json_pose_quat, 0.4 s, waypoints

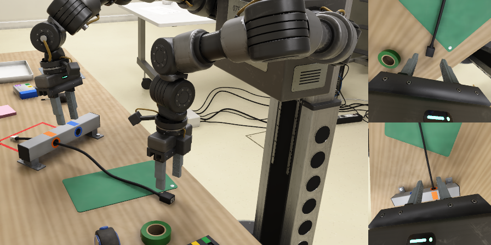R 646 -31 130, -11 17 -98, 86 51 -1, 34. L 486 242 65, 1 -1 -100, -86 -51 0, 56. Camera 872 1025 601, -43 -80 -41, -89 46 4
{"right": {"position": [0.646, -0.031, 0.130], "rotation": [0.087, -0.492, -0.865, -0.046], "gripper": 0.034}, "left": {"position": [0.486, 0.242, 0.065], "rotation": [0.001, 0.869, -0.495, 0.005], "gripper": 0.056}}

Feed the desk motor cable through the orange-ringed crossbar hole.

{"left": {"position": [0.478, 0.255, 0.105], "rotation": [0.001, 0.869, -0.495, 0.003]}}
